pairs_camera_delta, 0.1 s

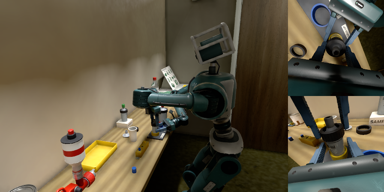R 80 221 1218, -95 25 -17, -23 -26 94, 60. L 73 176 1204, 12 94 31, 45 23 -86, 52. Base. Camera 606, -5 -96 -28

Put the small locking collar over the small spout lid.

R: position x=+0 y=+0 z=+0 rotation rx=+0.0 ry=+0.5 rz=+0.1 grip=-28 | L: position x=+1 y=+3 z=+1 rotation rx=-1.9 ry=-1.0 rz=+3.7 grip=-4 | base forward=+0 left=+0 turn_left=+0.0
